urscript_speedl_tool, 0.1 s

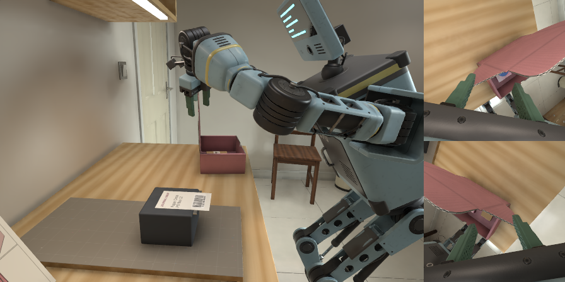R -50 132 1124, 4 91 -41, -66 33 67, 62. L -40 132 825, 2 91 41, 60 -34 72, 64. Base. Camera 1228, 0 29 96, 100 -1 0

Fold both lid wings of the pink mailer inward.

speedl(in_tool([-0.019, 0.060, 0.126, 0.02, -0.03, -0.08]), a=5) # right
rq_move(122) # right
speedl(in_tool([-0.044, -0.063, 0.118, 0.00, 0.00, 0.00]), a=5) # left
rq_move(120) # left
set_base([0.000, 0.000, 0.00])
